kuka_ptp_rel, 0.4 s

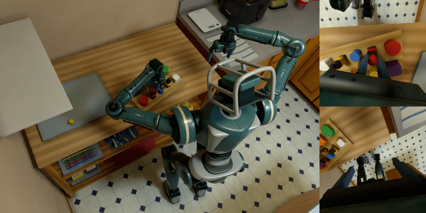R joints 148 29 -121 100 -42 87 -124, 386 -123 292, 1 0 -100, 0 -100 0, 110. L joints 75 58 -62 121 91 -106 -121, 381 240 107, 1 -1 -100, 3 100 -1, 25. Torso joints 333. Base. Camera -404 555 1299, 47 -23 -85, -29 -95 10

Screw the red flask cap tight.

R: PTP_REL {A1 0.02, A2 0.01, A3 0.02, A4 -0.03, A5 0.01, A6 0.05, A7 -0.01}
L: PTP_REL {A1 -0.16, A2 -0.01, A3 -0.11, A4 -0.10, A5 -0.05, A6 0.14, A7 0.11}
L: GRIP(0.4)
